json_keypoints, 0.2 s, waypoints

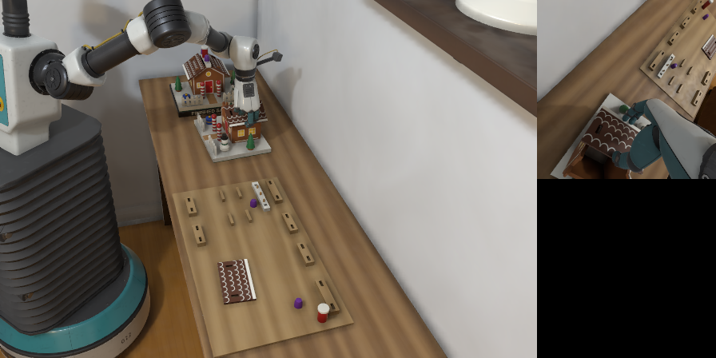R 486 -457 129, 34 46 -82, -49 -66 -57, 57, tips 15 12 124, 24 82 125, 7 85 125, -10 43 56, -22 42 51. Base. Camera -690 -1289 955, 67 42 -60, 55 -83 3
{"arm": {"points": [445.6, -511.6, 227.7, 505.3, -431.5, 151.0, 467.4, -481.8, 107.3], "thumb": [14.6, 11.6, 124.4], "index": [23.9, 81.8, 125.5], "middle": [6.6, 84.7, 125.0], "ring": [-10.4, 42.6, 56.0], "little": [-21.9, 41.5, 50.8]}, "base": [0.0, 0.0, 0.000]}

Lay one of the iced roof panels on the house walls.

{"arm": {"points": [447.3, -510.4, 224.1, 504.0, -435.4, 143.3, 472.8, -476.2, 107.7], "thumb": [15.7, 23.6, 123.1], "index": [23.5, 76.6, 125.1], "middle": [6.2, 77.7, 123.8], "ring": [-10.6, 42.9, 55.7], "little": [-21.5, 41.5, 50.8]}, "base": [-0.3, -0.2, 0.000]}
